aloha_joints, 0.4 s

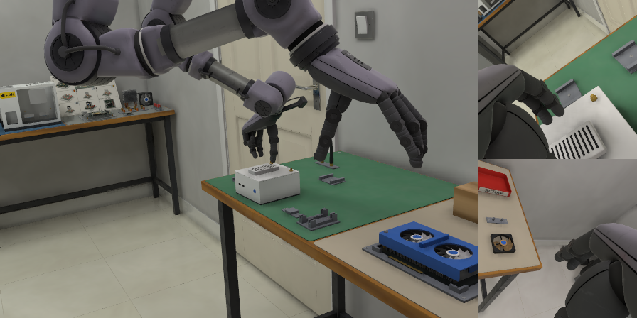R joints -14 8 119 5 -68 4, 400 -300 303, 0 0 -100, 100 0 0, 96, tips 15 -12 123, 26 105 124, 5 106 125, -16 106 122, -40 102 103. L joints -30 0 90 -24 -88 145, 92 365 115, 1 1 -100, 73 -68 0, 57, tips 15 -11 124, 24 -83 125, 5 -84 125, -11 -40 65, -27 -38 59. Torso joints 763. Base. Camera 434 -942 475, -30 92 -26, 96 29 -7
[-0.529, 0.004, 1.564, -0.423, -1.534, 2.527, 0.60, 0.015, -0.011, 0.124, 0.024, -0.083, 0.125, 0.005, -0.084, 0.125, -0.011, -0.040, 0.065, -0.027, -0.038, 0.059, -0.247, 0.136, 2.079, 0.094, -1.183, 0.071, 1.00, 0.015, -0.012, 0.123, 0.026, 0.105, 0.124, 0.005, 0.106, 0.125, -0.016, 0.106, 0.122, -0.040, 0.102, 0.103, 0.763, 0.000, 0.000, 0.000]

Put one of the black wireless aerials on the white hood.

[-0.540, 0.005, 1.588, -0.423, -1.547, 2.522, 0.56, 0.015, -0.012, 0.124, 0.024, -0.081, 0.125, 0.005, -0.081, 0.125, -0.011, -0.040, 0.066, -0.027, -0.038, 0.059, -0.247, 0.135, 2.080, 0.092, -1.183, 0.070, 1.00, 0.015, -0.012, 0.123, 0.026, 0.105, 0.124, 0.005, 0.106, 0.125, -0.016, 0.106, 0.122, -0.040, 0.102, 0.103, 0.763, 0.000, 0.000, -0.001]
